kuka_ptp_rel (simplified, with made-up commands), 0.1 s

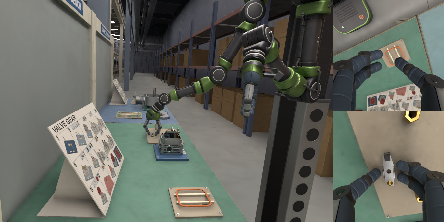R joints 14 18 50 9 -29 166, 590 -336 25, -1 0 -100, -99 11 1, 26, tips 0 -22 146, 12 21 147, -12 21 147. L joints 22 -13 136 -23 -90 -149, 359 380 320, 0 0 -100, 50 87 0, 20, tips 0 19 145, 12 -18 146, -12 -18 147. Torso joints 838. Base. Camera 697 1004 437, -14 -97 -19, -99 13 6

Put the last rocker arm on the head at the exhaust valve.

R: PTP_REL {A1 -0.01, A2 0.04, A3 -0.07, A4 -0.01, A5 0.02, A6 0.01}
R: GRIP(27.1)
L: GRIP(19.9)
